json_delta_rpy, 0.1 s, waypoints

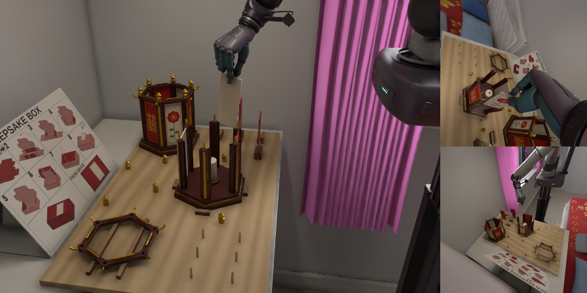R 494 -123 335, 12 -1 -99, 64 77 7, 0, tips 14 37 124, 17 50 125, 6 45 64, -9 41 58, -21 40 53. Base. Camera 382 906 696, 12 -87 -48, -99 -13 0

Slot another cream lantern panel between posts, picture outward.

{"arm": {"position": {"x": 0.1, "y": 0.2, "z": -1.7}, "thumb": {"thumb_x": 0.9, "thumb_y": 7.5, "thumb_z": -2.2}, "index": {"index_x": 1.0, "index_y": -6.5, "index_z": -2.1}, "middle": {"middle_x": 0.0, "middle_y": 0.1, "middle_z": 0.0}, "ring": {"ring_x": -0.1, "ring_y": 0.2, "ring_z": -0.1}, "little": {"little_x": 0.5, "little_y": -0.4, "little_z": 0.1}}, "base": {"forward": -0.7, "left": -0.6, "turn_left": 0.0}}
